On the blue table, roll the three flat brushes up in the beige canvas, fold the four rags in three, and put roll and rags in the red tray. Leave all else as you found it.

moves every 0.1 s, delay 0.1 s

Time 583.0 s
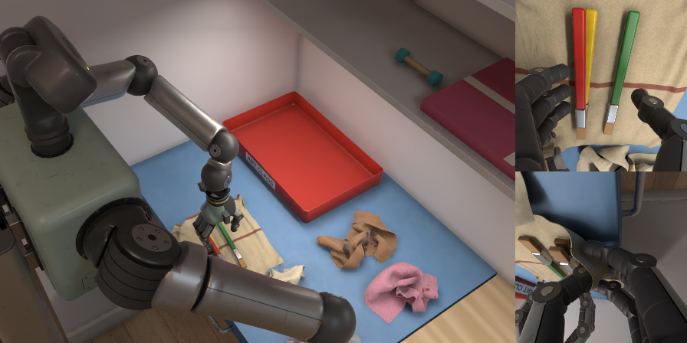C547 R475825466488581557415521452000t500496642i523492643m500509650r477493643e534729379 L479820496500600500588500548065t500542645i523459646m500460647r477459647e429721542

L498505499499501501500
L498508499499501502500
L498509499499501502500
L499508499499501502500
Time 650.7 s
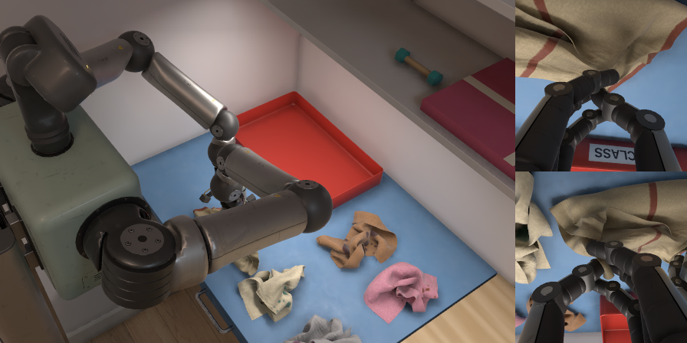C547 R498810489519597514440500580000t500495643i523495643m500511649r477493643e526710428 L486820521508599507436500577000t500501643i523503644m500488649r477503644e427707548

Lt500502501m500505498r500497501
Lt500499500i500499500m500505498
hold
L501499499499501500500t500507501i500493501m500497500r500492501
L502499500498501501500t500522502i500480502m500486500r500480502
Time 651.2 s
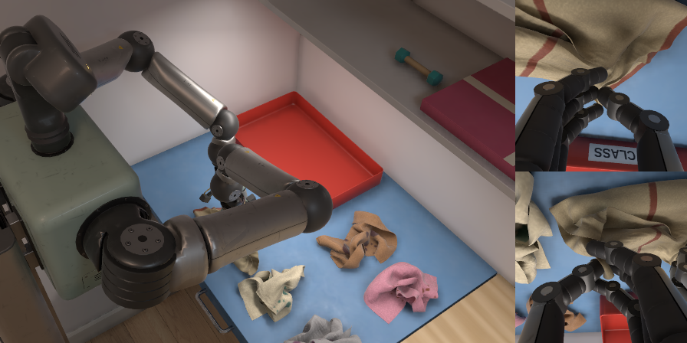C547 R498810489520597514440500580000t500495643i523495643m500511649r477493643e526710428 L486820521508599507436500577000t500505644i523497646m500490648r477497646e427707548

L503498501497502502500t500528501i500476501m500481500r500476501
L504497501496502502500t500526500i500475500m500480499r500475500
L504497501496502502500i500483499m500485499r500483499
L504497501496502502500
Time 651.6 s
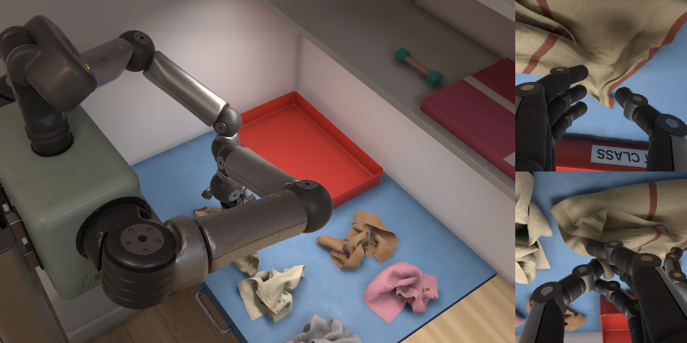C547 R498810489519597514440500580000t500495643i523495643m500511649r477493643e526710428 L488819522505600501438502578042t500531646i523471647m500471647r477471648e428707548

L503498500497502502500
L502498500497502501500
hold
hold
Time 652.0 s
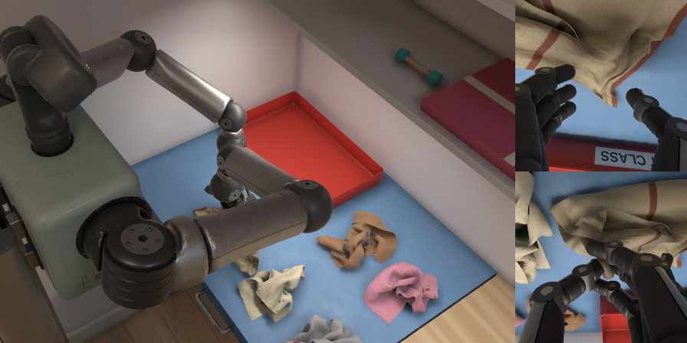C547 R498810489519597514440500580000t500495643i523495643m500511649r477493643e526710428 L489819523503600496440505580054t500537645i523465647m500465647r477464647e429706548

hold
hold
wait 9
R500499499502500501500 L500500498t500496500i500504500m500504500r500504500
R500499498504499502500 L499501498501501501500t500495500i500505500m500505500r500505500
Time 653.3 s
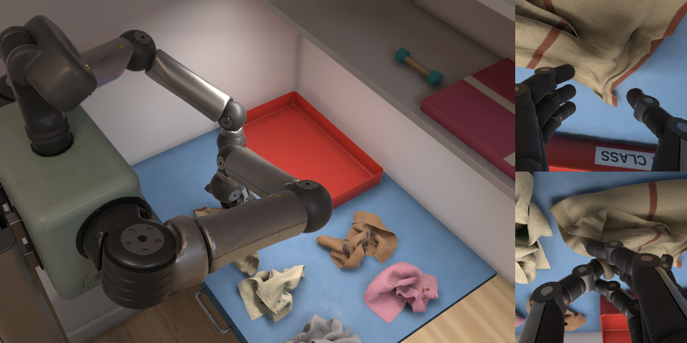C547 R498810489519597515440500580000t500495643i523495643m500511649r477493643e527710427 L489819522503600496440505580054t500537645i523465647m500465647r477464647e429706548

R500500498505499504500 L499502498501502501500t500495500i500505500m500506500r500505500
R500500498506499505500 L500503498500503500500t500495500i500505500m500506500r500506500
R500500498507499505500 L500504498500503500500t500499500i500501500m500501500r500501500
R500500498507499505500 L499504498501503501500t500494498i500503499m500503499r500503499
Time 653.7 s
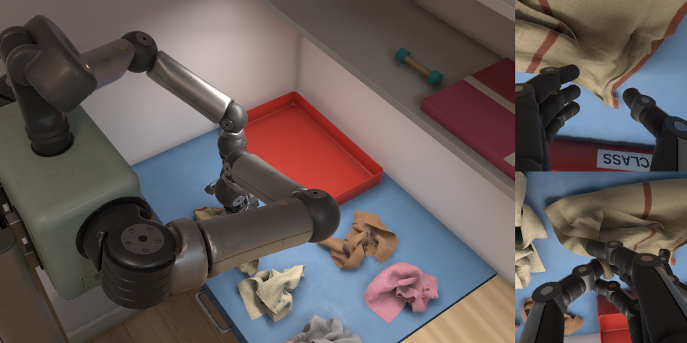C547 R498810489513597522439490579000t500495643i523495643m500511649r477493643e531711419 L489820522502600497443504582043t500532645i523470647m500472647r477471647e430707547

R500501498507499505500 L499505497t500498500i500502500r500502500
R500501499507499506500 L499505497500502500500t500497500i500502500r500502500
R500500498507499506500 L499506498t500491498i500505499m500505499r500505499
R500500498508499505500 L499506499t500499500i500501500m500500501r500501500
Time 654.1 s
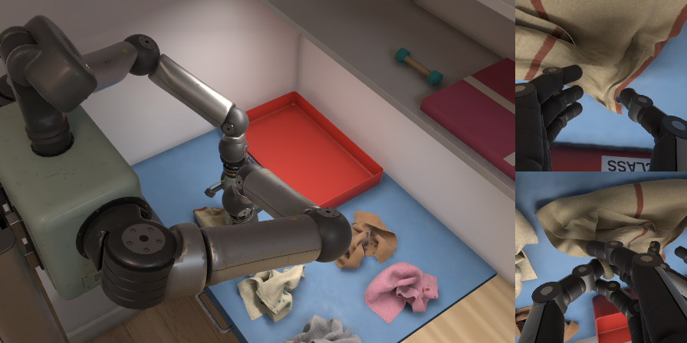C547 R498811489504595532440477576000t500495643i523495643m500511649r477493643e535713409 L489823521501600497446503584038t500529645i523472647m500474646r477473647e431709546

R500501499508499505500 L499508498
R500501499507499505500 L499508498
R500500499505499504500 L499506498m500499500
R500500499504500503500 L500504499
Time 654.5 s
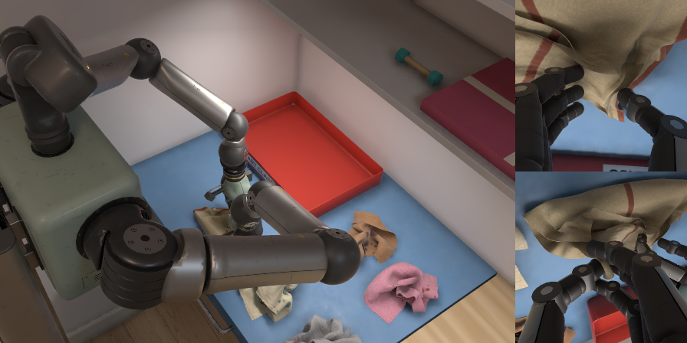C547 R498811489497591541441465572000t500495643i523495643m500511649r477493643e538715400 L489826521501600497446503584036t500527645i523474646m500474647r477474647e431711545

hold
R499499499
hold
hold
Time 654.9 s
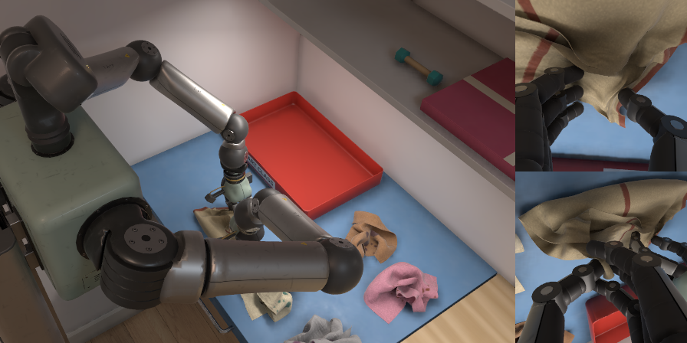C547 R498811489495590544441462572000t500495643i523495643m500511649r477493643e538715399 L489827521502600497446503584037t500528645i523473646m500473647r477474647e432711545

hold
L499500499
L499502499
L499503499
L499502499
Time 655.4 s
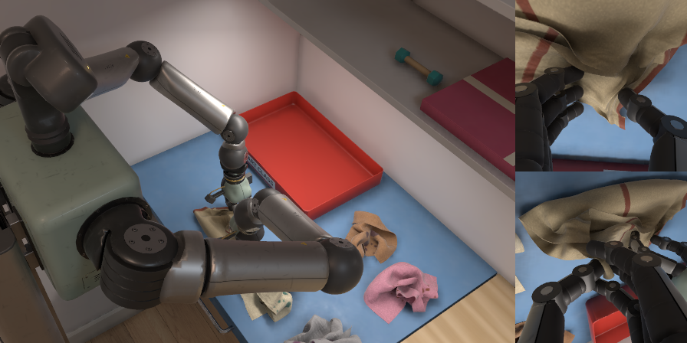C547 R498811489495590544441462572000t500495643i523495643m500511649r477493643e538715399 L489828521501600497446503584037t500528645i523473646m500473647r477474647e432712544

L499502500
L499502500
L499503499
hold
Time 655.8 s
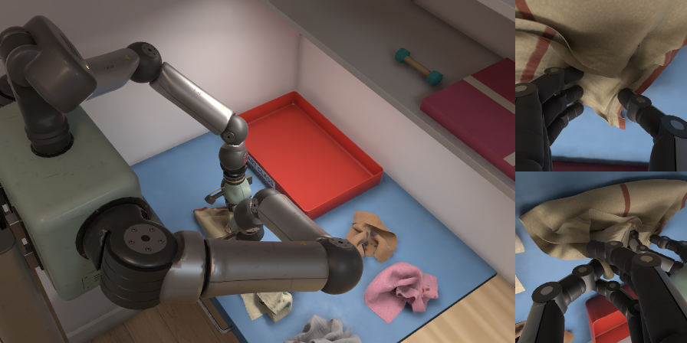C547 R498811489495590544441462572000t500495643i523495643m500511649r477493643e538715399 L489829521501600497446503584037t500527644i523473646m500473647r477474647e432712544

Lt500501501
hold
Lt500501501
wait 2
L499503500500500500500
L499503499501500500500t500502501
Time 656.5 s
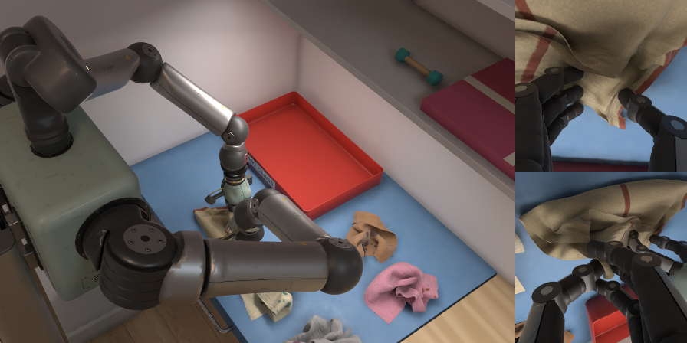C547 R498811489495590544441462572000t500495643i523495643m500511649r477493643e538715399 L489829521501600498446502584037t500528645i523473646m500473647r477474647e433712544

L499502499501500501500
L499502500501500501500
L499503500501500501500
Lt500501501
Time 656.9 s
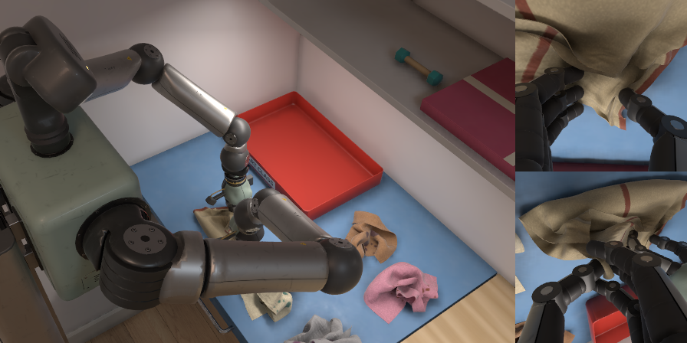C547 R498811489495590544441462572000t500495643i523495643m500511649r477493643e538715399 L489829521500600500446500584037t500529645i523474646m500474646r477474647e434712543

hold
hold
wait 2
L499502499t500496499i500503500m500503500r500503500
Lt500494499i500504500m500504500r500505500
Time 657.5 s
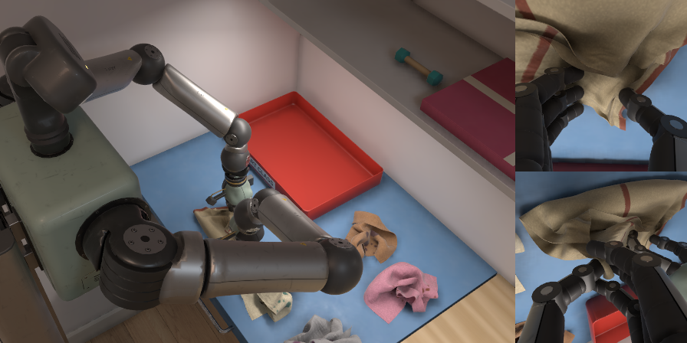C547 R498811489495590544441462572000t500495643i523495643m500511649r477493643e538715399 L490829520500600500446500584036t500528645i523474646m500474646r477474647e434712543

L500502498i500504500m500504500
L499502497t500495500i500504500m500504500r500505500
L499502497500500499500t500495500i500504500m500504500r500504500
L500503497i500504500m500504500r500504500
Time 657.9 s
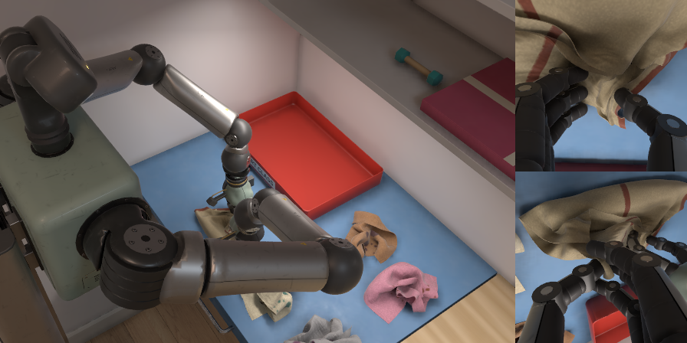C547 R498811489495590544441462572000t500495643i523495643m500511649r477493643e538715399 L490829520500600500446500584026t500523645i523479646m500479646r477480646e434713543

L500503497499500500500t500495500i500504500m500504500r500504500
L501502496i500504500m500504500r500504500
L501502495t500495500i500504500m500504500r500504500
L501503495499499499500t500495500i500504500m500504500r500504500
